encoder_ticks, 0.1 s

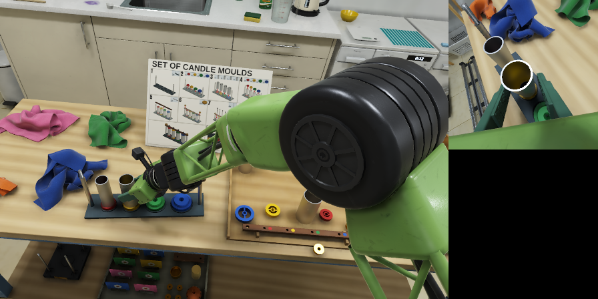R joints -16 46 96 101 21 -122, 1001 355 74, 51 51 -69, 71 -71 0, 52. Torso joints 570. Base. Camera 415 380 760, 64 -35 -68, -41 -91 8
1868,2573,3137,3191,2287,657,52,570,0,0,2048

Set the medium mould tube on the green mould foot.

1868,2568,3136,3179,2286,671,52,570,0,0,2048
